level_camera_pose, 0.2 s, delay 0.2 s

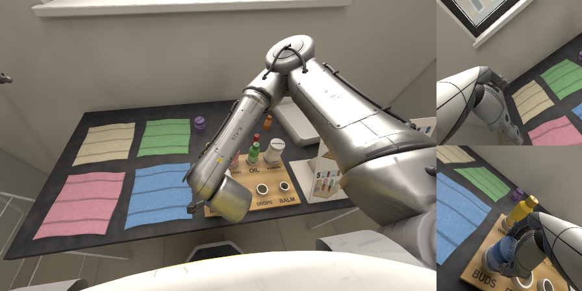R -6 540 223, 0 100 0, -13 0 99, 48, tips 13 16 134, 26 81 135, 7 81 136, -11 46 60. L -510 204 301, 0 100 0, 14 0 -99, 104, tips 9 10 133, 25 -112 135, 7 -113 135, -11 -113 131. Base. Head -8 52. Camera 631, 0 79 61, 100 0 0
R499635306500600500487500599048t500500500i500500500m500500500r500500500 L373551325500600500514500401104t500500500i500500500m500500500r500500500 B500500500 E500500

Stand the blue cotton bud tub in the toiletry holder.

R499636306500600500487500599033t502523496i499488498m500489497r500499501
